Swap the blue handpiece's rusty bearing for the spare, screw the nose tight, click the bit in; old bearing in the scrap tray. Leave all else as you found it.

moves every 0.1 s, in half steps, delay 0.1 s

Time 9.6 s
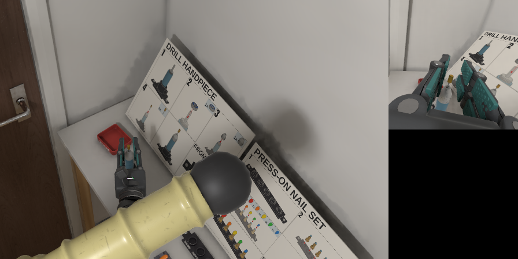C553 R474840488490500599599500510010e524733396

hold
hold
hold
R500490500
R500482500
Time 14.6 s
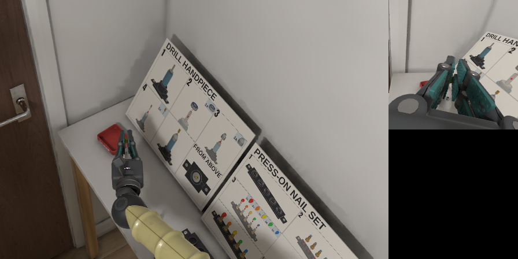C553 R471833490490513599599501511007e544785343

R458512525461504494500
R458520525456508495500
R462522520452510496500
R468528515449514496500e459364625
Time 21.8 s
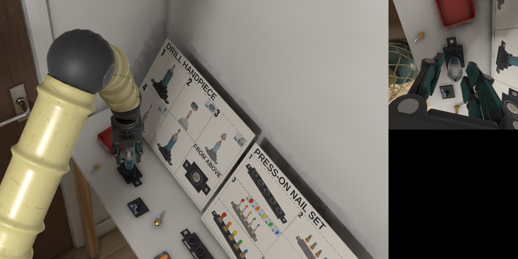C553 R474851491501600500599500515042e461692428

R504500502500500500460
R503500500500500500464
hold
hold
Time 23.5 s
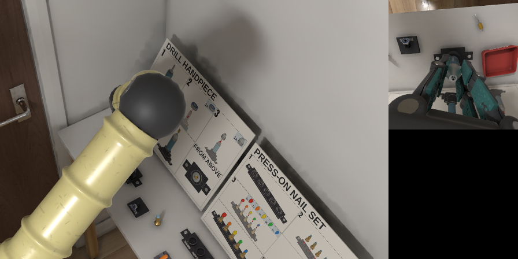C553 R474851491501600500458500591022e498706412

R500498500501392502500e557544472
R500498500501392502500
R500498500500392500500
R500498500498394501500
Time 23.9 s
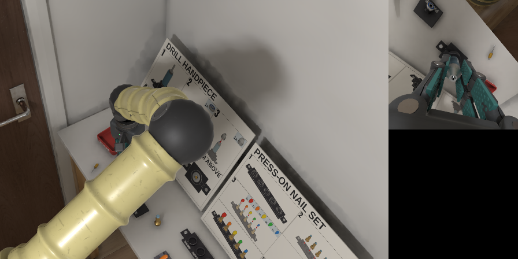C553 R474851491501600500405501531022e509716406

R500498500498394501500
R499498498500392500500e531536481
R499498498501392502500
R500498500498392501500
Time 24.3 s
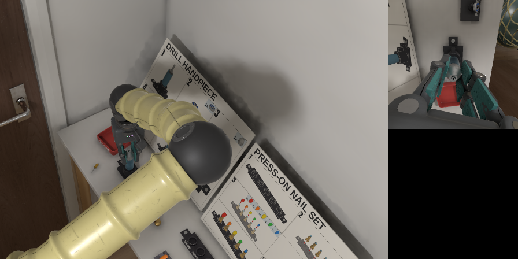C553 R474851491501600500412501453022e517724402

R500498500500392500500
R500498500500394500500e519526489
R500498500498396501500
R500498500500398500500
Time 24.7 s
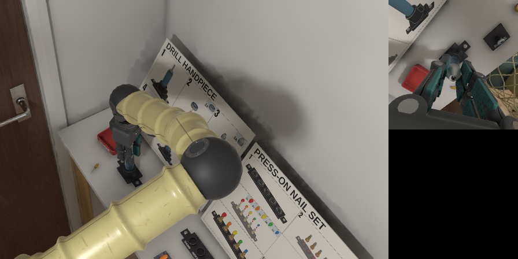C553 R474851491501600500473500404022e521731400

R500498500500398500500
R500498500500396500500
R500498500500396500500
R500498500500398500500
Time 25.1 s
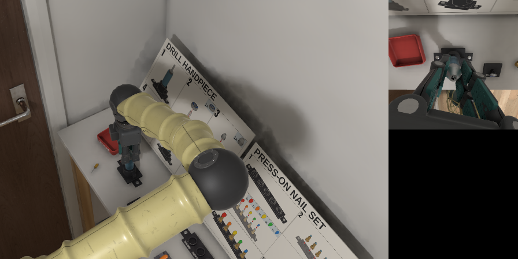C553 R474851491500600500548500412022e525737398

R500498500500398500500
R500498500500398500500
R500498500500396500500
R500498500500396500500
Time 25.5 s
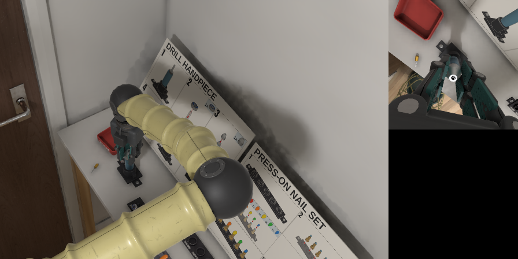C553 R474851491500600500596500470022e527741396

R500498500500398500500
R500498500500418500500
R500498500500458500500
R500498500500488500500
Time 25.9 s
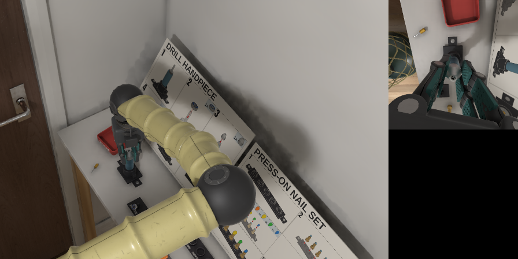C553 R474851491500600500594500535022e528744396

hold
hold
R500498500500500500510
R500498500500500500508
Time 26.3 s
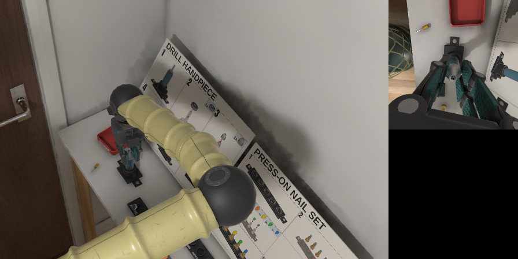C553 R474851491500600500593500537022e528744396

hold
hold
R497500500500520500500
R497500500500562500500
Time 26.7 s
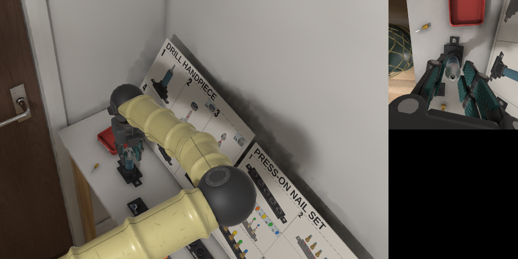C553 R475851491500600500595500532031e528744396

R497498500500592500500
R499498498500602500500
R499500498500602500500
R498500501500602500500
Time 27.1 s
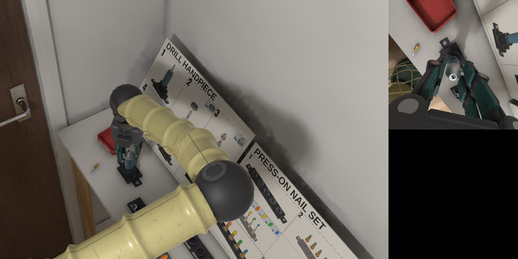C553 R474851491500600501592500461031e526740397

R498500501498602501500
R500500500498604501500
R500498500500604500500
R500498500500602500500
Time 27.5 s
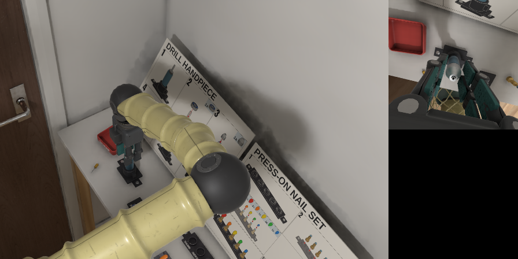C553 R475851491500600500538500408031e524735398

R497500500500602500500
R500500500500602500500
R500498500500602500500
R500500500500604500500
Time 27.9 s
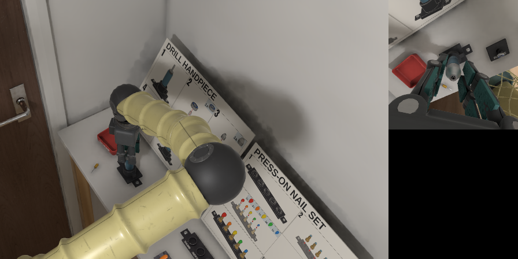C553 R474851491500600500463500407031e521730400

R498498501500604500500e475462514
R498500501500604500500
R499498498500606500500
R499500498498608501500
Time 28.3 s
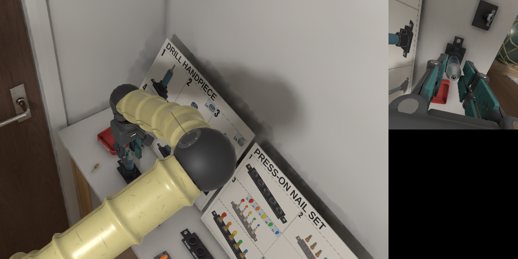C553 R474851491500600500408500461031e515722403

R500498500500608500500
R500500500499608498500
R498498501499606498500
R498498501500606500500e456458522
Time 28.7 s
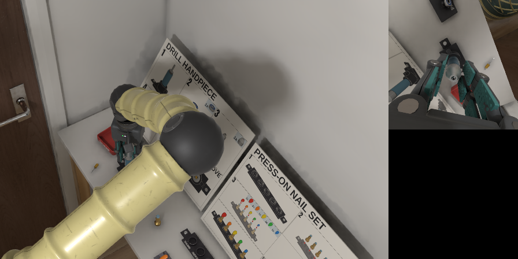C553 R474851491500600500408500540031e508715407

R500500500500608500500
R499500498500608500500
R498498501500608500500
R498498501500608500500e435456529
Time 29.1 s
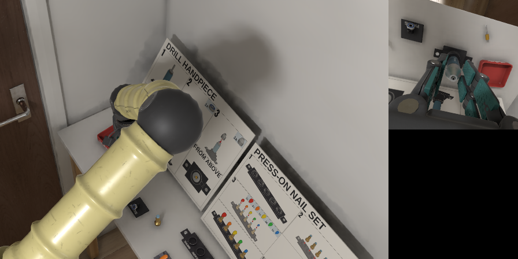C553 R474851491500600500466500594031e497706412

R500500500500608500500
R499500498499608498500
R499500498499606498500
R500498500500606500500
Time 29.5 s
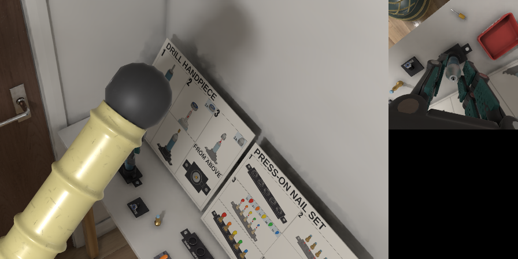C553 R474851491500600500545500589031e482697419

R498500501500608500500
R498500501500608500500e424476534
R500500500500606500500
R500498500500574500500
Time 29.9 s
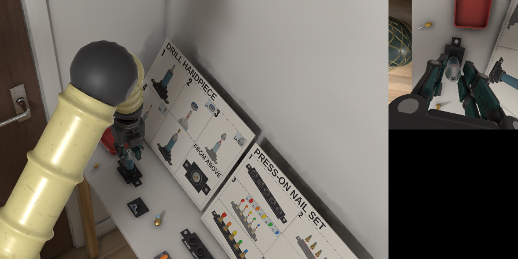C553 R474851491500600500596500528031e467693426

R500498500500530500500
hold
R502500499500500500469
hold
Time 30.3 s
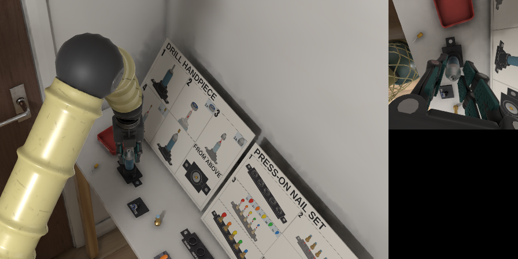C553 R475851491500600500599500515028e465692426

R497500500
hold
R498500501500498500500
R498500501500468500500
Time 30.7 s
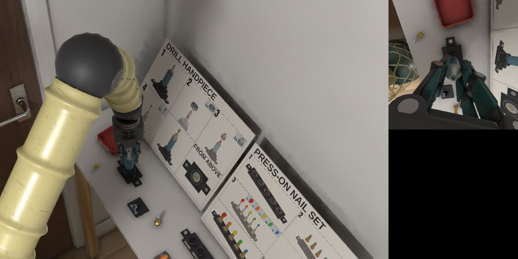C553 R474851491500600500599500515022e465692427

R500500500500424500500
R500500500500398500500
R500500500500392500500
R498500501500392500500e569526470
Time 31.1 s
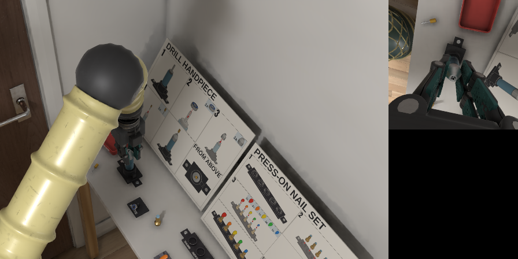C553 R474851491500600500568500573022e477695421

R498500501500392500500
R498500501500392500500
R498500501501392502500
R500500500501392502500e568540468
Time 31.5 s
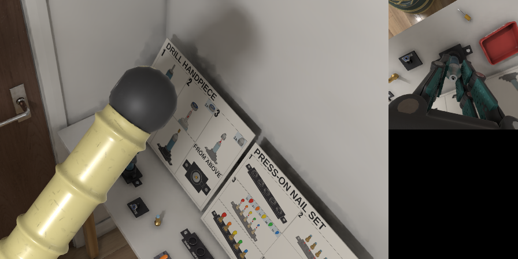C553 R474851491501600500493500600022e492703414

R500500500500392500500
R498498501498392501500
R498498501500392503500
R498498501500394503500e549542477
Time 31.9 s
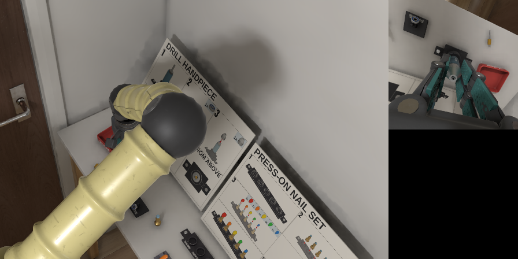C553 R474851491501600500422500563022e505712408

R500498500500394500500
R498498501500392500500
R498498501501392502500
R500498500501392502500
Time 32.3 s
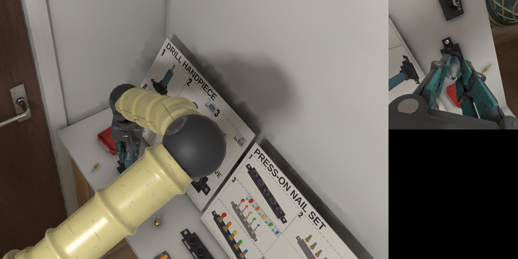C553 R474851491501600500401501487022e514720404

R500498500500392500500
R498498501500394500500
R498498501498396501500
R498498501500398500500
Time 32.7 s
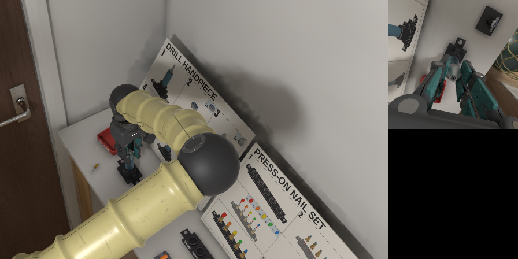C553 R474851491500600500440500420022e520728401

R498498501500398500500e516522488
R500498500498398501500
R500498500500396500500
R500498500500396500500
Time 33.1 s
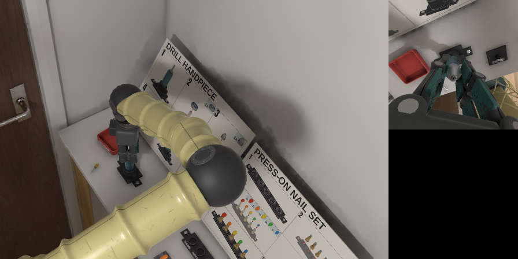C553 R474851491500600500513500401022e523734399

R498498501500398500500
R498498501500398500500
R498498501500398500500
R498498501500398500500
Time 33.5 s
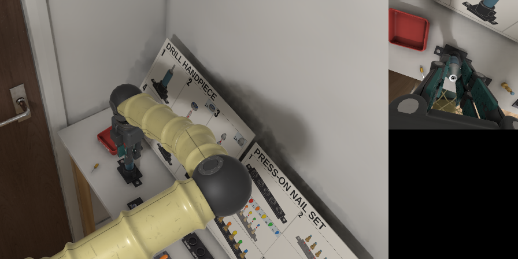C553 R474851491500600500578500438022e526739397

R498498501500396500500
R500498500500396500500
R500498500500398500500
R500498500500404500500
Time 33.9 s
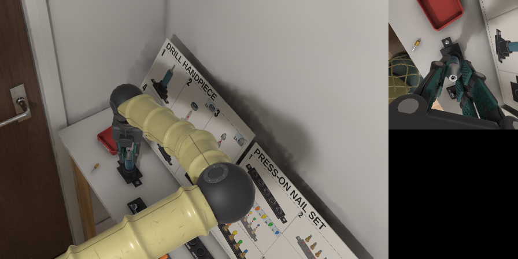C553 R474851491500600500599500511022e528743396

R498498501500440500500
R498498501500478500500
hold
hold
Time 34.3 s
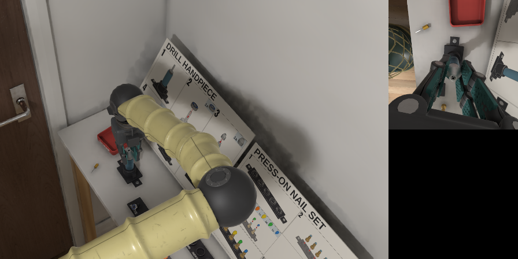C553 R474851491500600500593500537022e528745396

R500498500500502500510
R500498500500502500508
hold
hold
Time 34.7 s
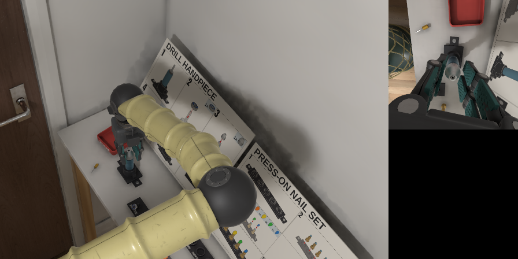C553 R475851491500600500593500537030e528745395

R497500500500506500500
R497500500500542500500
R500500500500582500500
R500500500500600500500
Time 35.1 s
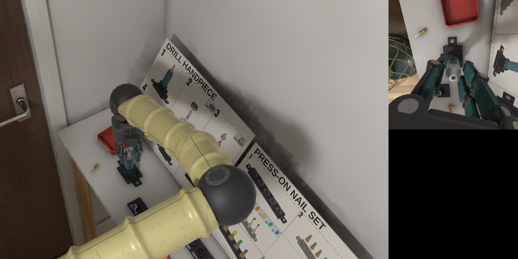C553 R474851491500600500600500506030e528743396

R497500500500602500500
R497500500500602500500
R498498501500604500500
R500498500498604501500
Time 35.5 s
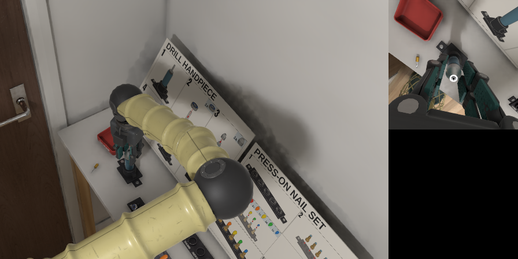C553 R474851491500600500576500435030e526739397

R500500500498602501500
R500500500500602500500
R500498500499604498500
R497498500500602500500
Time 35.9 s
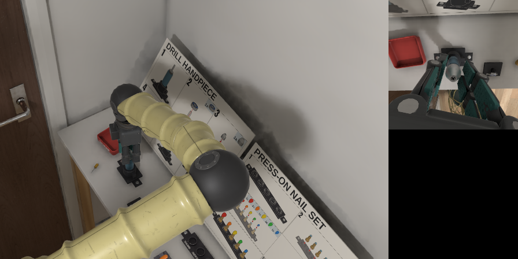C553 R474851491500600500508500400030e523734399

R499500498500602500500
R500500500500602500500
R500500500500604500500
R498498501500604500500
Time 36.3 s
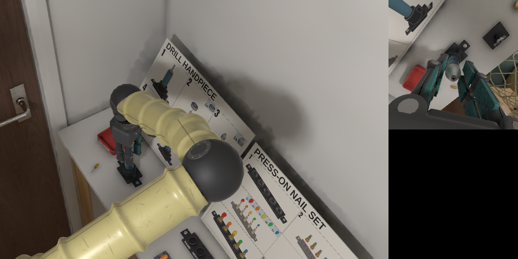C553 R474851491500600500436500423030e519728401

R497498500500604500500
R500498500500606500500
R500500500500608500500e467460517
R500500500500608500500
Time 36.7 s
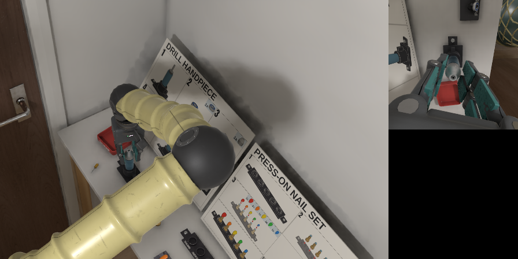C553 R475851491500600500400500492030e514721404

R497498500499608498500
R499498498499608498500
R500500500500608500500
R500498500500608500500e453458522
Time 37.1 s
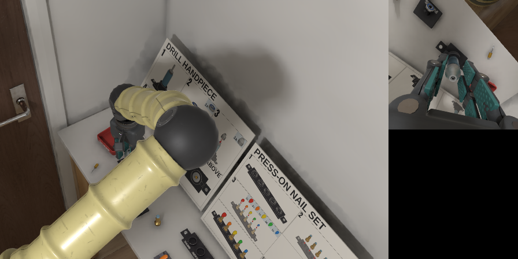C553 R474851491500600500426500567030e506712408

R500498500500608500500
R498498501500608500500
R497500500500608500500e438458529
R500500500500608500500
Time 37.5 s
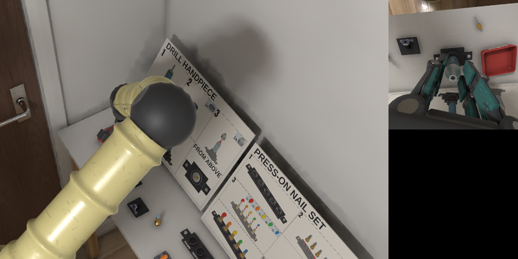C553 R474851491500600500498500600030e494703414

R500500500500606500500
R500500500499606498500
R500498500499608498500e422468535
R497498500500608500500
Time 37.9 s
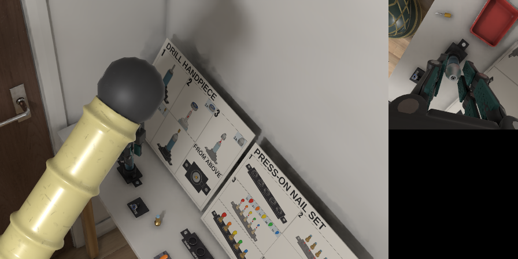C553 R475851491500600500572500570030e479696421

R497498500500606500500
R500500500500590500500
R500500500500550500500
R500500500
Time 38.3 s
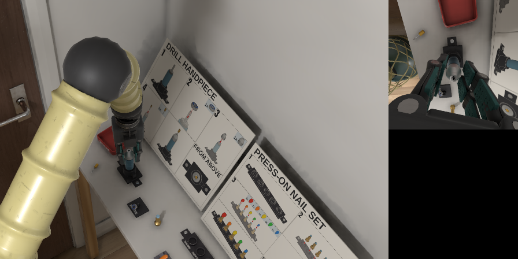C553 R474851491500600500599500515030e467692425

hold
R500500500500498500470
hold
hold
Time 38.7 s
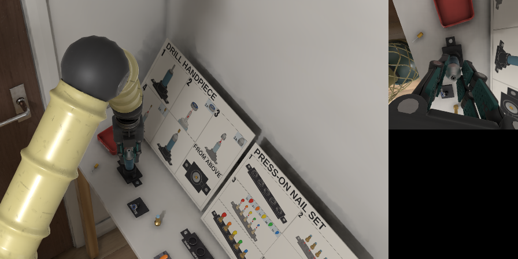C553 R474851491500600500599500515023e467692425

hold
R498500501500484500500
R498498501500442500500
R500498500500408500500e557516475
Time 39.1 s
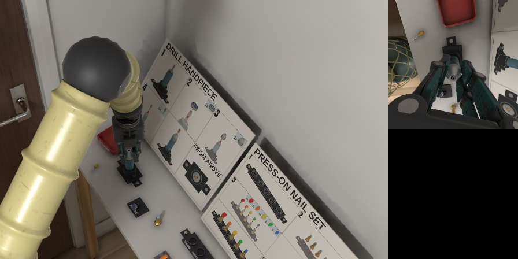C553 R474851491500600500594500533023e471693424

R500498500500394500500
R500498500500392500500
R498498501501392502500
R498498501500394503500e573534466
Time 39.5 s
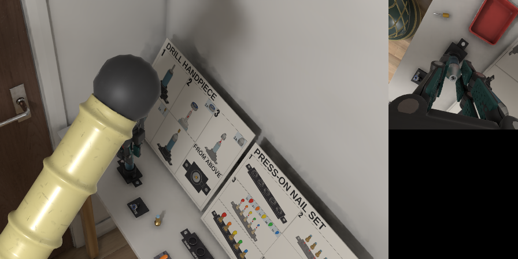C553 R474851491501600500542500591022e485699417

R500498500498394501500
R498498501500394500500
R498498501501394502500
R500498500500394503500
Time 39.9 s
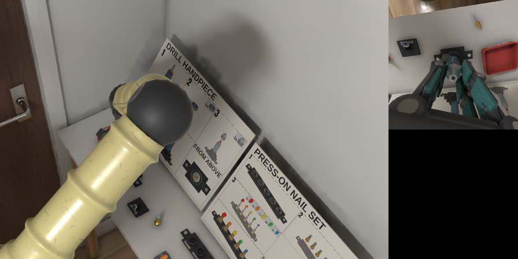C553 R474851491501600500464500593022e499707411

R500498500498392501500e553542473
R498498501500392500500
R498498501501394502500
R500498500501394502500
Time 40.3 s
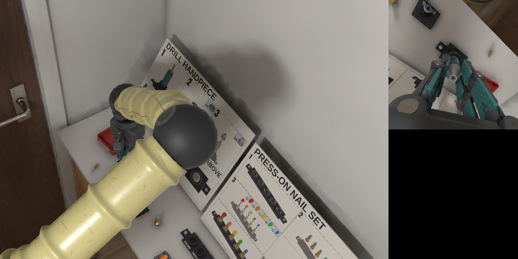C553 R474851491501600500407501538022e510716406

R500496500501394502500
R500496500500394500500
R498496501500394500500e527532485
R498496501498394501500
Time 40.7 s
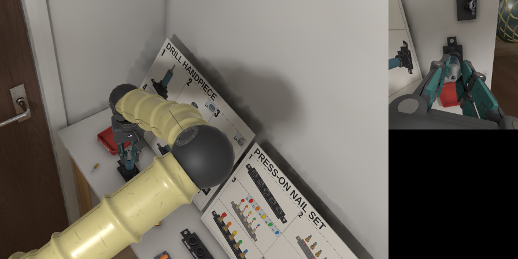C553 R474851491501600500408501460022e517725402

R498496501498394501500
R500496500500392500500
R500496500501392502500
R500496500498394501500
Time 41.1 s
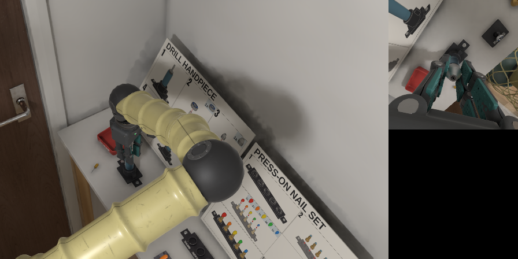C553 R474851491500600500466500406022e522732399

R500496500500396500500
R498496501500398500500
R498496501500400500500
R498496501500398500500
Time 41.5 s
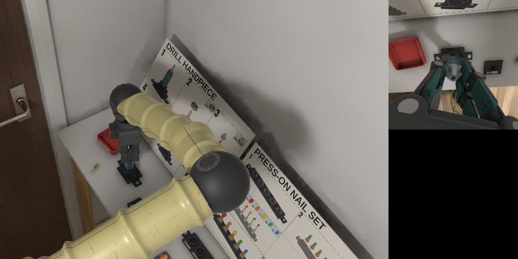C553 R474851491500600500541500409022e525737398

R500496500500398500500
R500496500500398500500
R500496500500398500500
R500496500500398500500
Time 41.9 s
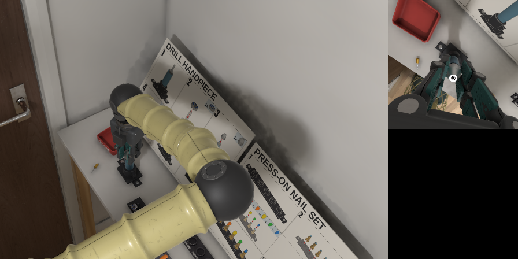C553 R474851491500600500593500463022e527742396

R498496501500400500500
R497500500500402500500
R497498500500432500500
R499494498500472500500
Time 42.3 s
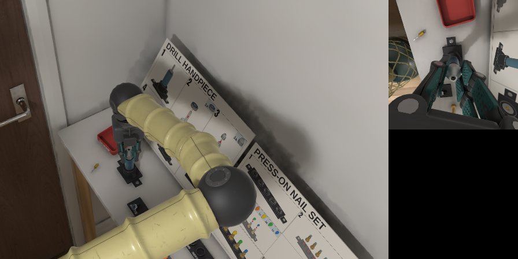C553 R474850492500600500596500528022e528745395

hold
hold
hold
R500478500500506500500
